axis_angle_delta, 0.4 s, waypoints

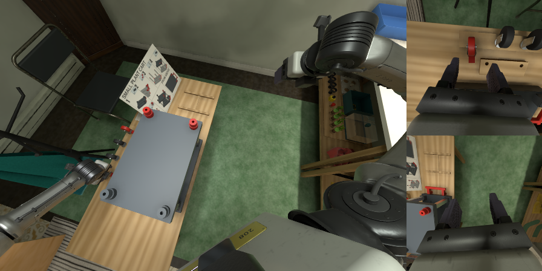R 370 -417 528, 36 -21 -91, -49 -87 0, 58. L 516 365 161, 24 24 -94, 64 -77 -3, 58. Base. Head -29 69. Camera 209 -27 872, 32 -17 -93, -48 -88 0

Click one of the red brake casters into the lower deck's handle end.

right position: 0.0 0.1 0.0
left position: 1.7 2.9 -10.5; rotation: 0.27 -0.16 0.95 11.1
